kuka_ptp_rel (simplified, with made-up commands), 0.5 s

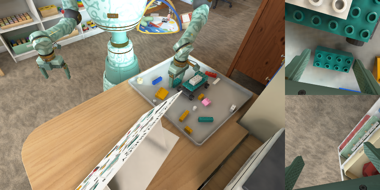R joints 7 -2 11 95 136 122 127, 372 -294 819, 0 0 -100, 0 100 0, 110. L joints 21 47 -45 88 74 -87 -82, 377 346 804, 0 0 -100, 69 -72 0, 78. Torso joints 444. Base. Camera 1057 169 1440, -67 0 -74, -2 100 1

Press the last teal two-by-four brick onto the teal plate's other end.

L: PTP_REL {A1 0.00, A2 0.09, A3 -0.01, A4 0.09, A5 -0.04, A6 0.07, A7 -0.02}
L: GRIP(51.4)
